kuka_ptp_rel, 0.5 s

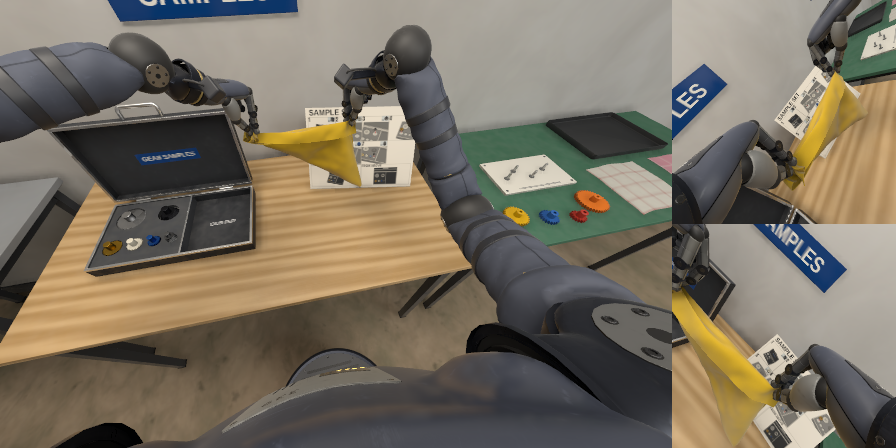R joints 56 21 -22 99 32 -94 16, 646 -170 378, 20 5 -98, 95 23 20, 0, tips 16 39 126, 26 49 125, 9 51 126, -10 43 56, -22 42 51. L joints 108 36 -104 88 94 -39 14, 648 72 380, 15 -13 -98, -74 64 -20, 0, tips 13 -40 125, 25 -47 125, 6 -52 125, -10 -43 56, -22 -42 51. Torso joints 801. Base. Head -13 54. Camera 121 -16 682, 57 -13 -81, -22 -98 0

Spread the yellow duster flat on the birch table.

R: PTP_REL {A1 -2.17, A2 0.24, A3 -0.47, A4 0.14, A5 -0.55, A6 1.24, A7 -0.04}
L: PTP_REL {A1 -0.79, A2 -0.22, A3 -2.21, A4 0.47, A5 -1.05, A6 2.18, A7 0.92}
